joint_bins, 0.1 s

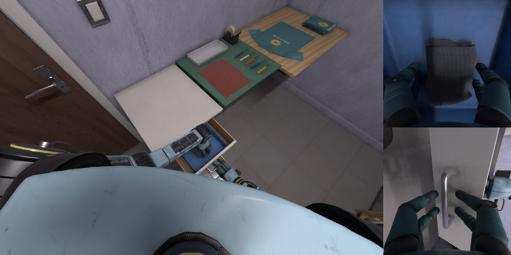R joints -21 39 -45 86 2 15 9, 269 -107 43, 55 67 -50, 32 39 87, 30, tips 19 -23 131, 19 23 131, -19 23 131, -19 -23 131. L joints 10 -4 -41 67 3 -77 91, 361 9 28, 0 0 -100, -64 -77 0, 103, tips 18 60 131, 19 -59 131, -19 -59 132, -19 59 132. Torso joints 777. Base. Camera 112 11 799, 43 9 -90, 21 -98 0

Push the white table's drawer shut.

128 128 128 128 128 128 128 69 128 128 128 128 128 128 128 128 128 128 128 128 126 130 129 140 128 118 128 243 128 128 128 128 128 128 128 128 128 128 128 128 128 128 128 128
